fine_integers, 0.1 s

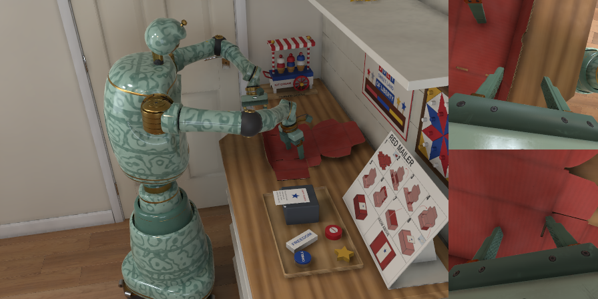R 594 -56 16, 18 8 -98, 41 -91 0, 80. L 457 92 91, 1 -38 -93, -100 -2 0, 70. Base. Camera 266 -1676 1072, 2 85 -53, 99 -7 -8
59435,-5637,1638,-30135,-6450,-3037,8018,45659,9243,9084,20286,-19961,4020,6993,0,0,0

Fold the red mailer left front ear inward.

59193,-5692,392,-30001,-6514,-2757,8000,40777,13146,8609,20235,-19948,3891,6993,1,7,-1
